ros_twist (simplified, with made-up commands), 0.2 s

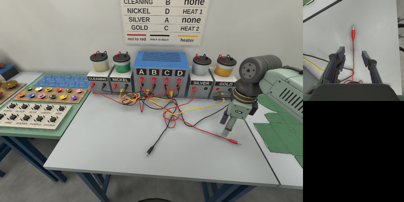R 591 -259 872, 0 0 -100, -91 41 0, 48. Base. Camera 240 5 1301, 75 5 -66, 6 -100 0

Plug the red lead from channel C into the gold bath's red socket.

twist: {linear: {x: -0.004, y: -0.004, z: -0.005}, angular: {x: 0.00, y: 0.00, z: 0.00}}
gripper: {position: 0.048}
cmd_vel: {linear: {x: 0.000, y: 0.000}, angular: {z: 0.00}}
